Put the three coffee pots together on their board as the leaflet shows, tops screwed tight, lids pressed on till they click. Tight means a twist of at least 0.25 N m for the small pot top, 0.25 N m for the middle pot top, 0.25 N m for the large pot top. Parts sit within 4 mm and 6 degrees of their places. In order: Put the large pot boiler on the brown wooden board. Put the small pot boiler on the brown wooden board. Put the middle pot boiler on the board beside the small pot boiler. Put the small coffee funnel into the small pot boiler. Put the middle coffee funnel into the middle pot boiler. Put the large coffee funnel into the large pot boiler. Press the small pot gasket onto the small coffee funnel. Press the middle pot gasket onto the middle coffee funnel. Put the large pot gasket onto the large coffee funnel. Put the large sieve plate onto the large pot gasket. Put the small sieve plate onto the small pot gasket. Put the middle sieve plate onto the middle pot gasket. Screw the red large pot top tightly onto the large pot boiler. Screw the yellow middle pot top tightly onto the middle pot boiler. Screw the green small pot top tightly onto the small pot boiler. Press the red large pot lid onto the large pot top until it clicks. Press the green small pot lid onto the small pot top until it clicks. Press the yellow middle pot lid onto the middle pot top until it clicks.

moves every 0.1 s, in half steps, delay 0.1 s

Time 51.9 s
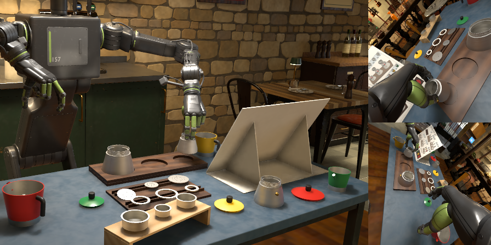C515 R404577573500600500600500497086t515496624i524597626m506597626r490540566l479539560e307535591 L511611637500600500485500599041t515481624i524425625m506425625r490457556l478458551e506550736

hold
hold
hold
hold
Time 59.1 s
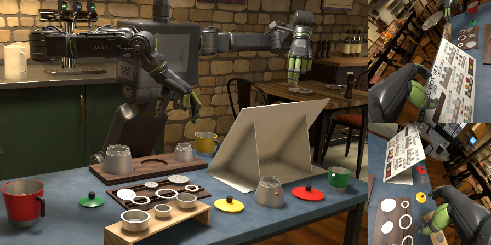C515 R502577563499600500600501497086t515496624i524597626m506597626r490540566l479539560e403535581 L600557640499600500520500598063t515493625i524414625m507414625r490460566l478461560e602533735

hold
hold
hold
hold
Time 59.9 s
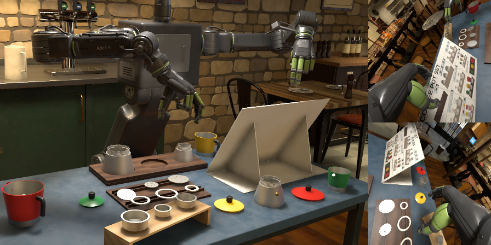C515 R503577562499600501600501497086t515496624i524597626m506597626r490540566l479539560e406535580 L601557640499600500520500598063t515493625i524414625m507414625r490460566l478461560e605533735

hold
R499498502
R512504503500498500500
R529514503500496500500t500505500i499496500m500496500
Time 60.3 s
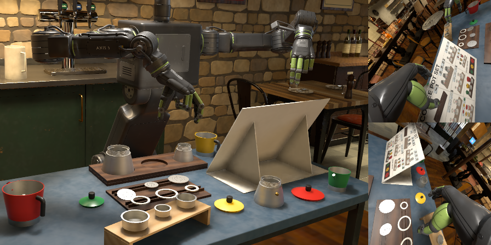C515 R503577562500600500600500497086t515496624i524597626m506597626r490540566l479539560e406535581 L600557640500600500520500598063t515493625i524414625m507414625r490460566l478461560e605533735

R554526506500492500500
R576538508500488500500t500505500i500496500m500496500
R598548508498486499500i500499500m500499500
R610554511498484499500t500509500i500496500m500495499r500500498l500500498
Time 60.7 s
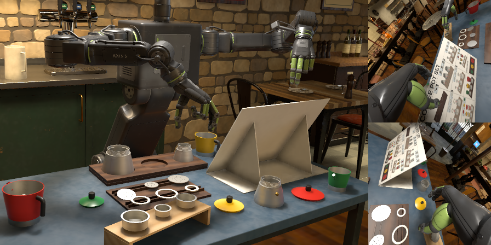C515 R519586563499600501600501506076t515502624i524593626m506593626r490540566l479539560e422538575 L600557640500600500520500598063t515493625i524414625m507414625r490460566l478461560e605533735

R616554511498484499500t500504500i500499500m500498499r499500500l500500499e618524484
R616554511499484497500t500509500i500495500m500495499r500500498l500500498e621524494
R616554511499484497500t500496500i500501500m500502501r500500501l500500501
R613556512498484499500t500495500m500502501
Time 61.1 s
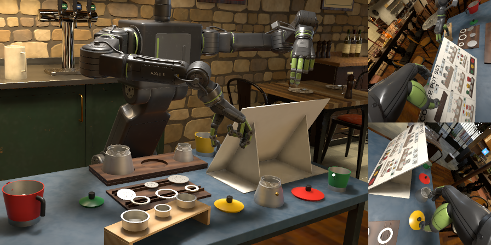C515 R542597565499600501599501517066t515508625i524590626m506589625r490540565l478539558e442542573 L600557640500600500520500598063t515493625i524414625m507414625r490460566l478461560e605533735

R612554510499484497500i500502500
R604554509499484497500 L497498501
R583550507499488497500
R560540506499492497500
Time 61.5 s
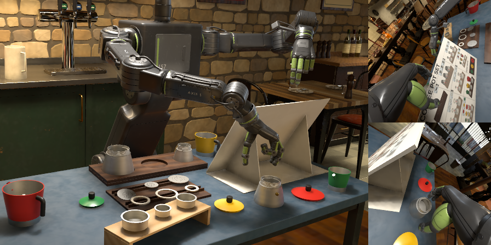C515 R566609567499600501596500529074t515503625i524591626m506592626r490540566l478539560e470551579 L601557640500600500520500598063t515493625i524414625m507414625r490460566l478461560e605533735

R531526504498494499500
R510514502
hold
R496500499
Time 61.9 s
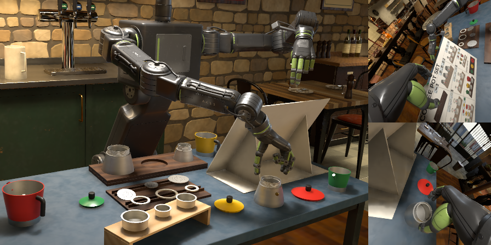C515 R573615568499600500595500532074t515503625i524591626m506592626r490540566l478539560e483555587 L601557640500600500520500598063t515493625i524414625m507414625r490460566l478461560e605533735

hold
hold
hold
hold
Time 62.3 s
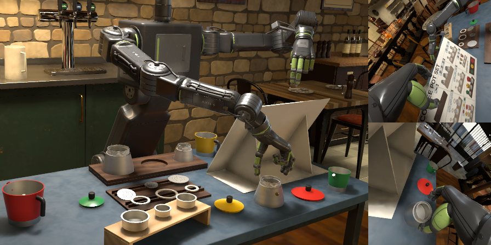C515 R573615567500600500595500532074t515503625i524591626m506592626r490540566l478539560e483555587 L601557640499600500520500598063t515493625i524414625m507414625r490460566l478461560e605533735

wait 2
R497500501
R497504501
R499510502
R499516502
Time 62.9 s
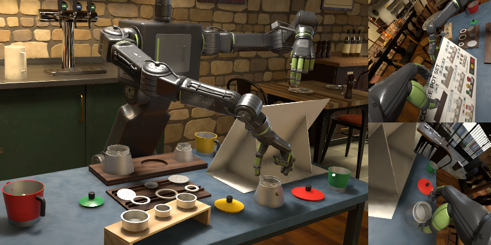C515 R573616567500600500595500532074t515503625i524591626m506592626r490540566l478539560e484556588 L601557640499600500520500598063t515493625i524414625m507414625r490460566l478461560e605533735

R499520502501500498500
R496520500
R496514500
R497508501t500505500i500495500m500494500
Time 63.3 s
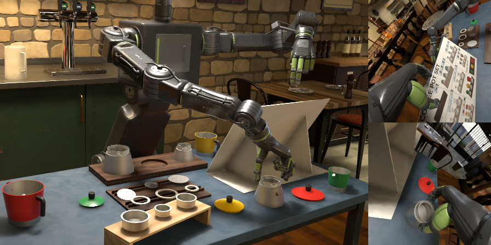C515 R573620567500600500595500532074t515503625i524591626m506592626r490540566l478539560e485558589 L601557640499600500520500598063t515493625i524414625m507414625r490460566l478461560e605533735

R497502503498502499500t500511500i500489500m500488500
Rt500511500i500489500
R496498500500502500500t500503500i500499500m500499499l501500500
Rt500508500i500498500m500498499r500500498l501500498
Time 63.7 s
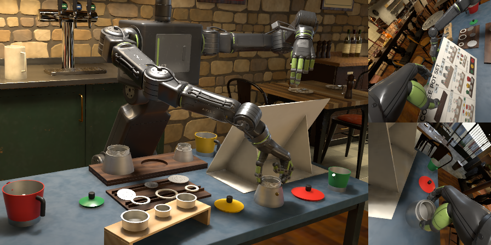C515 R573622567500600500595500531056t515511625i524582626m506582626r490540566l478539560e485558589 L601557640499600500520500598063t515493625i524414625m507414625r490460566l478461560e605533735

Rt501517498i499494499m500494498r500500497
Rt501521497i499491499m500491498l501500497
Rm500491498r500500497
Rt501521496i499488499m500487498r500500497l501500497
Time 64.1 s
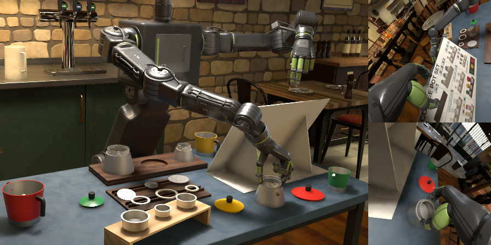C515 R574622567500600500595500531053t516514624i523582625m506582625r490540563l479539557e485558590 L601557640499600500520500598063t515493625i524414625m507414625r490460566l478461560e605533735

R495496502
Rt500519497r500500497l500500498
R495496502t500519497i499490499m500489498l500500498
Rt500518497m500490498r500501497l500500498
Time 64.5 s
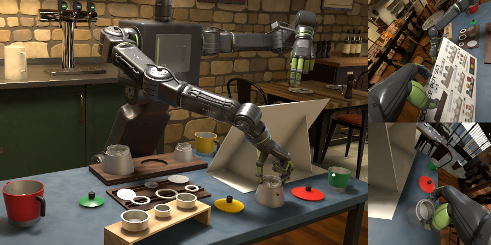C515 R574622567500600500595500531053t516513624i523581625m506581625r490540560l479539554e485558589 L601557640499600500520500598063t515493625i524414625m507414625r490460566l478461560e605533735

Rt500517497i500492499m500491498l500501498
Rt500516498
R497492503t500515499i500493500m500492499r499501499l500501499
R497488503l500501499
R496478500t501515499i499494500r500501499
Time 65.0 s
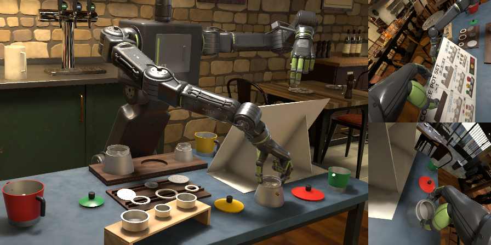C515 R573621568500600500595500531053t515513625i524581625m506581625r490541557l479541552e485558589 L601557640499600500520500598063t515493625i524414625m507414625r490460566l478461560e605533735

R496464500t501514498r500501499l500501499
R497444503e492468486
R495424502r500501499e492456482
R496416500
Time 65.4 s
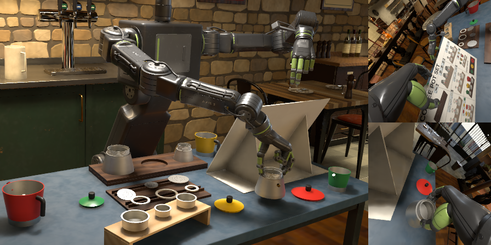C515 R573610567500600500595500531053t515513624i524581626m506581625r490542556l478542551e482552585 L601557640499600500520500598063t515493625i524414625m507414625r490460566l478461560e605533735

R496418500
R497432503
R495452502
R496474500
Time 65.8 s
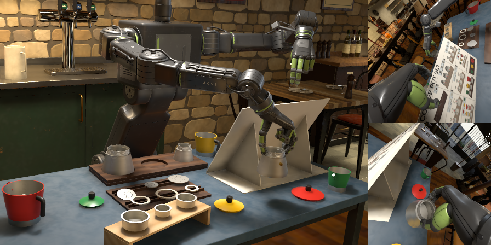C515 R573597568500600500595500531053t515513624i524581626m506581625r490542556l478542551e481546584 L601557640499600500520500598063t515493625i524414625m507414625r490460566l478461560e605533735

hold
R497494501
hold
hold
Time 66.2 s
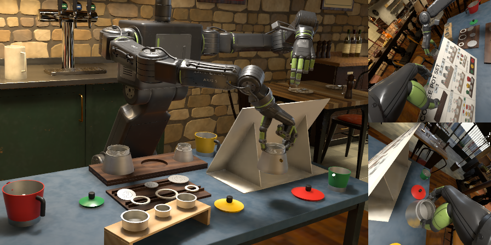C515 R573596567500600500595500531053t515513624i524581626m506581625r490542556l478542551e481545583 L601557640499600500520500598063t515493625i524414625m507414625r490460566l478461560e605533735

B499497500
B497488500
B495475500
B492463500
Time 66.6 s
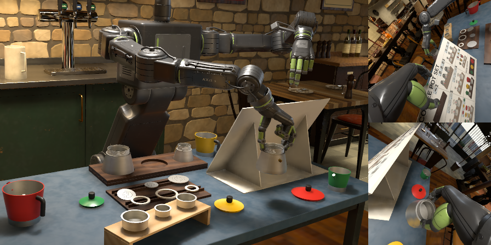C515 R570596566500600500595500531053t515513624i524581626m506581625r490542556l478542551e475545581 L597557639499600500520500598063t515493625i524414625m507414625r490460566l478461560e600533733

B489453500
B488445500
B487440500
B487439500
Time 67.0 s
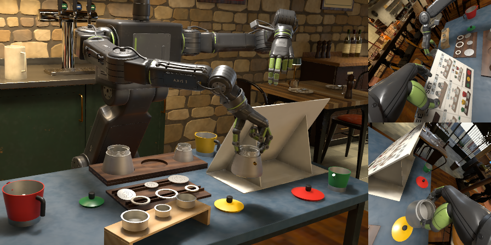C515 R550595556501600500595499531053t515513624i524581626m506581625r490542556l478542551e460545573 L577557629500600500520500598063t515493625i524414625m507414625r490460566l478461560e585532725

B487442500
B488447500
B490454500
R500496504 B492464500
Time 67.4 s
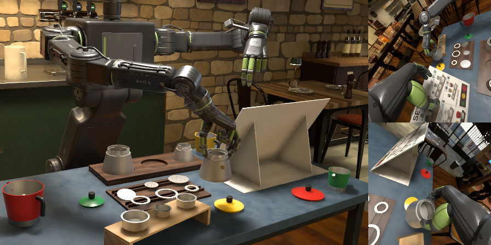C515 R527596545501600500595499531053t515513624i524581626m506581625r490542556l478542551e438545562 L554557618500600500520500598063t515493625i524414625m507414625r490460566l478461560e562533714

Rt502515498i499493499m500492498 B495476500
B498489500
hold
hold
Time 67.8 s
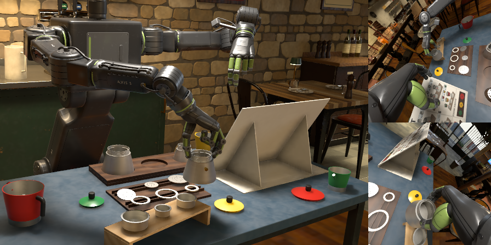C515 R519596541501600500595499531053t516513624i524581625m506581625r490542556l478542551e427545557 L546557613500600500520500598063t515493625i524414625m507414625r490460566l478461560e551533709

hold
hold
hold
hold
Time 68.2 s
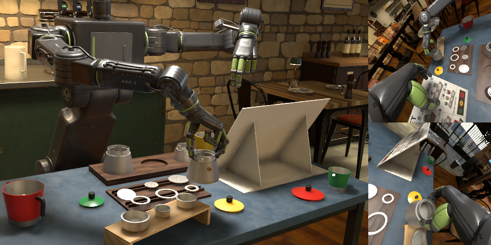C515 R520596541500600500595500531053t516513624i524581625m506581625r490542556l478542551e427545557 L547557614499600500520500598063t515493625i524414625m507414625r490460566l478461560e551533709

Rt499515498
hold
hold
R492498514
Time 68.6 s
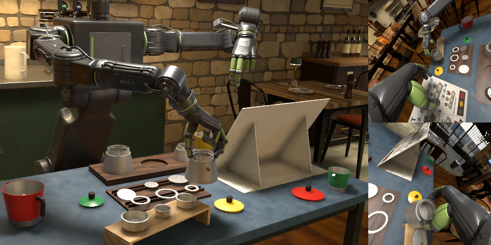C515 R520596541500600500595500531053t515513624i524581625m506581625r490542556l478542551e427545557 L547557614499600500520500598063t515493625i524414625m507414625r490460566l478461560e551533709

R483500528
R471502551
R463504578
R457510599e450496478
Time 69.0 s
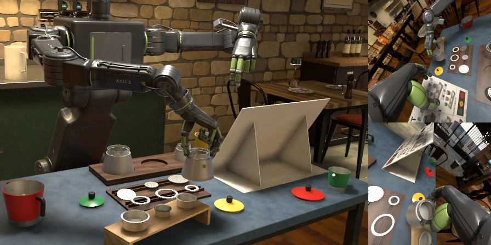C515 R516597550500600500595500531053t515513624i524581625m506581625r490542556l478542551e422545554 L547557614499600500520500598063t515493625i524414625m507414625r490460566l478461560e551533709

R452510610e453488482
R451510614
R450512616
R450512616
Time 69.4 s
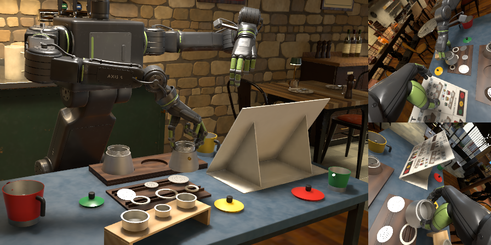C515 R505600577500600499595500531053t515513624i524581625m506581625r490542556l478542551e410543550 L547557614499600500520500598063t515493625i524414625m507414625r490460566l478461560e551533709

R450510616502498501500
R451510614e509506504
R451512614e519512507
R452514610e524518510
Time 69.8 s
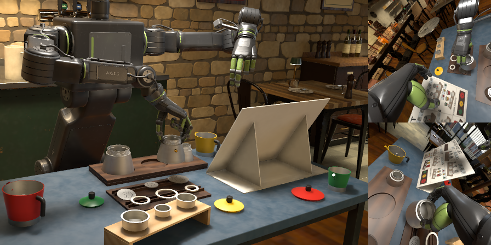C515 R497603599500600500595500532053t515513624i524581625m506581625r490542556l478542551e410544550 L547557614499600500520500598063t515493625i524414625m507414625r490460566l478461560e551533709

R455514605
R463514584
R472516560
R483514532
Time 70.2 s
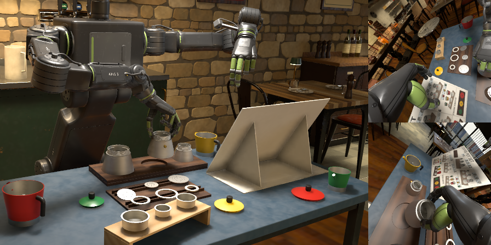C515 R488606619500600500595500532053t515513624i524581625m506581625r490542556l478542551e415549552 L547557614499600500520500598063t515493625i524414625m507414625r490460566l478461560e551533709

R492508514
R496504505t502515498
hold
hold
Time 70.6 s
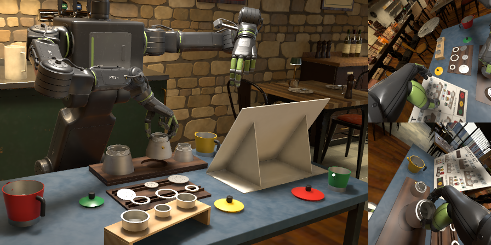C515 R487609622500600500595500532053t516513624i524581625m506581625r490542556l478542551e417553554 L547557614499600500520500598063t515493625i524414625m507414625r490460566l478461560e551533709

hold
hold
hold
hold
